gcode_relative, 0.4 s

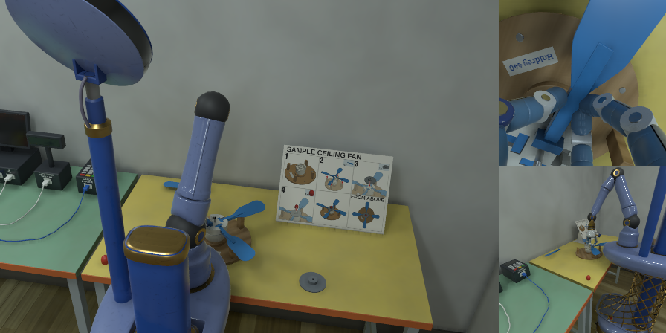R 353 48 104, -1 4 -100, 71 70 2, 7, tips 0 -23 146, 5 2 147, -5 2 147. Base. Camera -931 -302 1210, 83 11 -54, 16 -99 4

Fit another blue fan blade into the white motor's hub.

G91 G1 X-0.5 Y0.0 Z-1.8 A0.0 B0.0 C0.0 S12.7
